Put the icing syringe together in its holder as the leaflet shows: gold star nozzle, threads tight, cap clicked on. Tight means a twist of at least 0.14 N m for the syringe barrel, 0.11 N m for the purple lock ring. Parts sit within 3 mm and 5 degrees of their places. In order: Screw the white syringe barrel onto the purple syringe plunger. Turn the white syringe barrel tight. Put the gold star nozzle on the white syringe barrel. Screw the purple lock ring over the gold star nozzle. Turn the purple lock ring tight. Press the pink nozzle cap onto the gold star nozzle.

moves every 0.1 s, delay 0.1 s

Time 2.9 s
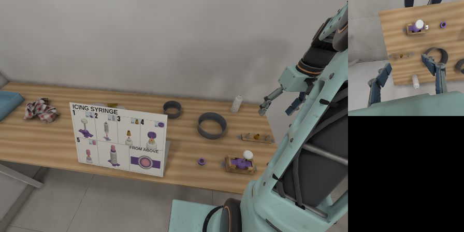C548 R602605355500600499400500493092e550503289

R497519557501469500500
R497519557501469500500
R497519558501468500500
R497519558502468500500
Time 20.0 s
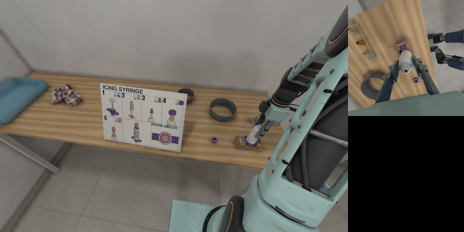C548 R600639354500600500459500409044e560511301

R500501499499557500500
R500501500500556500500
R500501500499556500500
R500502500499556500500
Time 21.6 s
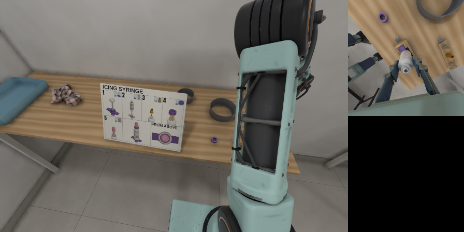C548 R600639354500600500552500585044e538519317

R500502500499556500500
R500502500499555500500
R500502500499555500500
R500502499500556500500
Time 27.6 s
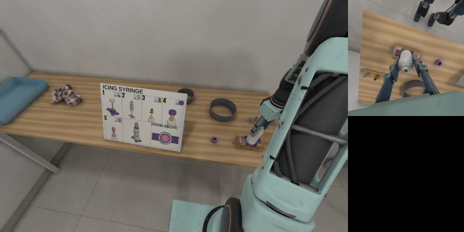C548 R600640354500600500405500469044e556512304

R499502499499556500500
R500502499500555500500
R500502500500556500500
R499502500499556500500
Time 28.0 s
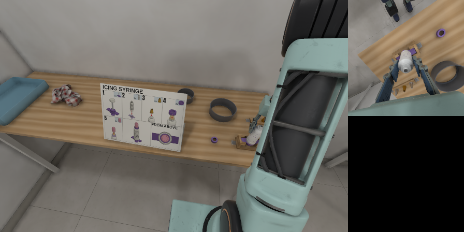C548 R600640354500600500420500559044e549514309

R499502500499556500500e482508513
R499502499500555500500
R499502499500556500500
R500502500499556500500
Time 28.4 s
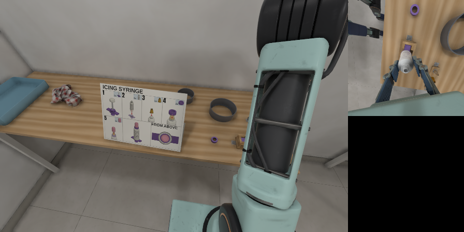C548 R600640354500600500480500598044e544516313

R500502500499556500500
R500502500499556499500e481513514
R500502500500555499500
R500502500500557500500
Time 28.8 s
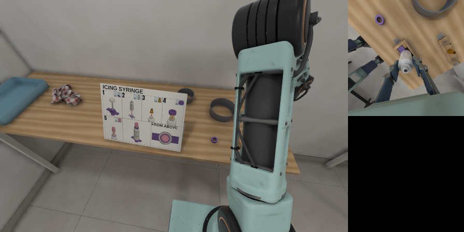C548 R600640354500600500568500574044e535521319

R500502500500557500500e482516515
R500502500499556500500
R500502500499556500500
R500502499499556500500
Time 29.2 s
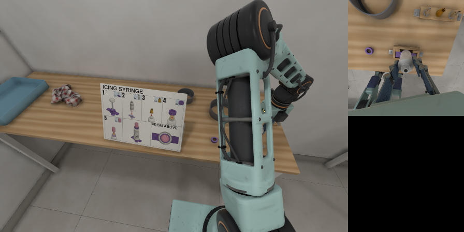C548 R600640354500600500600500509044e530526324

R500502499499554500500
R500502499499547500500
R501502500499537499500e489516510
R501502500500521499500
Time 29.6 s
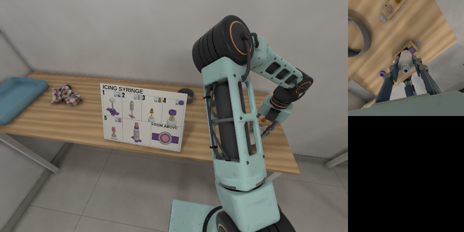C548 R600640354500600500577500436044e524533328

R501501499500508500500
hold
R500501499499501500500
hold
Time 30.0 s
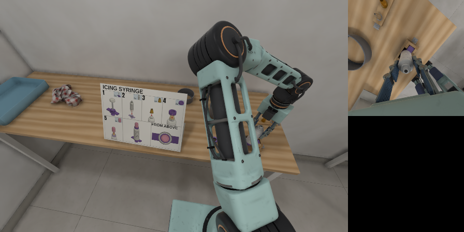C548 R600640354500600501564501423043e523535329

hold
R501501499500506500500
R501501499500512500500
R501501499499515500500
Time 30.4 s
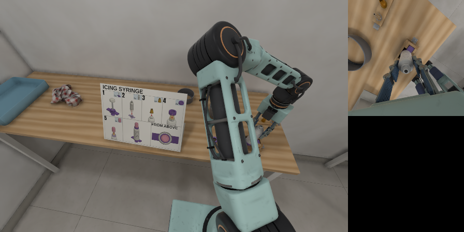C548 R600640354500600500560501420044e522536330

R501501499499514500500
R501501499500510499500
hold
hold
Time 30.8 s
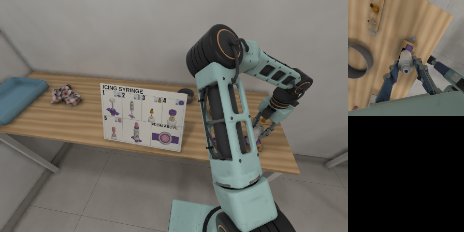C548 R600640354500600500548500412044e522537330

R501501500499501500512
hold
hold
R500500500500501500500
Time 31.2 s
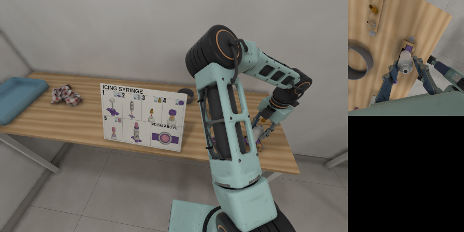C548 R600640354500600500547500412053e522537330

R500497500
R500486500
R500473501
R500463500e495487489
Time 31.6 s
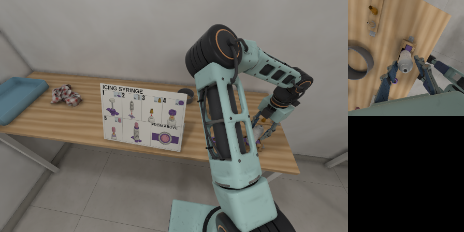C548 R600638354500600500547500412056e521536330

R503462501500498500484e498488490
R515475505500492500500e512493498
R528492509500484501500e527500506
R534506513499471501500
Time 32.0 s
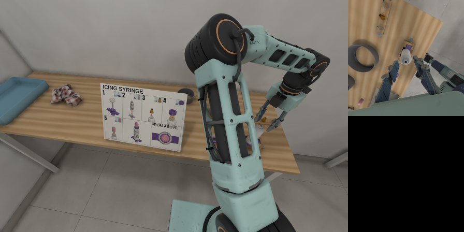C548 R604624355501600500554500416040e526532328

R533512516500459500500
R530515518501454500500
R528516519501454500500
R526517522501454500500
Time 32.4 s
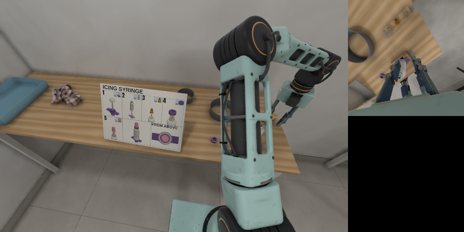C548 R616628361500600499589500453040e538533330

R523517525501454500500e530515507
R521517526501454499500e527517507
R518517528501454500500e527518506
R515517530501454500500e527519505
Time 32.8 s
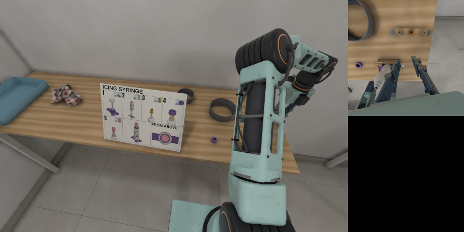C548 R628636372500600499596500529040e556542333

R513518531501454500500e525522505
R510521533502455500500
R508524533502459500500
R506525524501472500500
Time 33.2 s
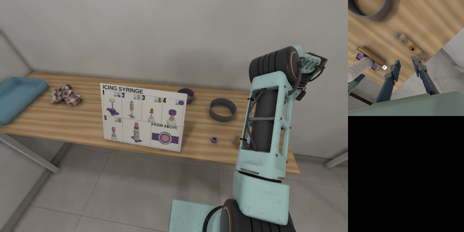C548 R633644386500600499556501583040e567554336

R502523513501486500500
R500515506501495499500
R500505502501499499500
hold
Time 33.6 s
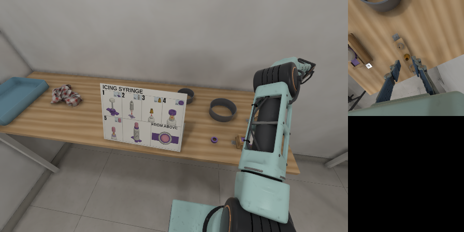C548 R634652392500600499538501592040e570559337

hold
R500508501
R499517501
R500521501
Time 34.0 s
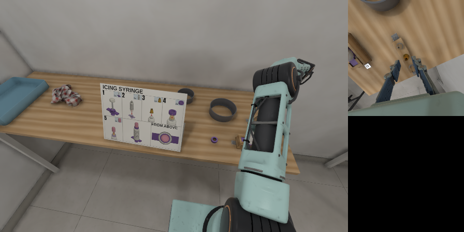C548 R635653392501600500538500592040e570560337

R500520500
R500515500
R500509500501500500460
R500504500
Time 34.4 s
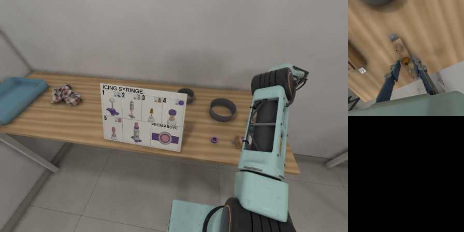C548 R634661392500600499538500592040e571564338

R500502500500500500500
R500500500
hold
hold
